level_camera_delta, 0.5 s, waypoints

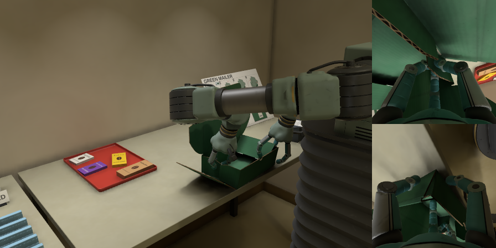R 320 539 1139, -23 95 23, -37 13 -92, 64, tips 0 -39 146, 31 18 145, -40 21 146. L 96 536 1054, -23 94 25, -72 0 -69, 0, tips 0 8 145, 1 -5 145, -8 -3 145. Base. Camera 1367, -1 33 94, 100 3 0

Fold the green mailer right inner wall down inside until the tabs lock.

R510506500501494497488t500500500i500500500m508498499 L502515497498500498523t500479487i477518478m527514479 B500500500
